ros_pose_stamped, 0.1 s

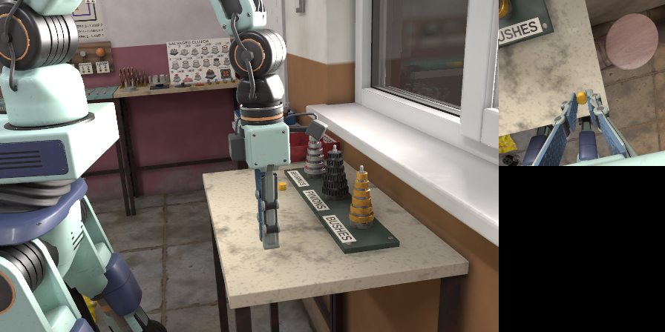R 401 -135 872, 0 0 -100, 16 -99 0, 19. Base. Camera 386 -831 1206, -1 95 -30, 100 -1 -6
pose: {position: {x: 0.4007, y: -0.1348, z: 0.8722}, orientation: {x: 0.997, y: 0.079, z: 0.002, w: 0.001}}
gripper: {position: 0.0189}
base: {forward: 0.0000, left: 0.0000, turn_left: 0.000}

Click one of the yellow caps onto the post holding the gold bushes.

pose: {position: {x: 0.4356, y: -0.1097, z: 0.8972}, orientation: {x: 0.997, y: 0.079, z: 0.002, w: 0.001}}
gripper: {position: 0.0087}
base: {forward: -0.0001, left: -0.0002, turn_left: 0.000}
